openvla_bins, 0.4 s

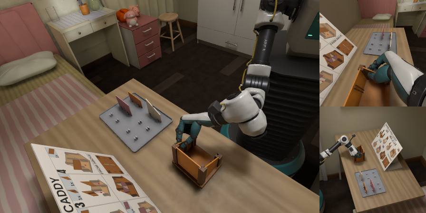R 72 123 589, -39 89 23, -64 -45 63, 1, tips 15 36 125, 24 50 126, 6 53 125, -10 41 62, -21 40 56. Base. Camera 601, -11 -70 -71

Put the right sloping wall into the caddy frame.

123 108 112 131 125 126 64 128 117 128 129 143 128 128 139 128 128 128 129 128 128 129 128 128 128
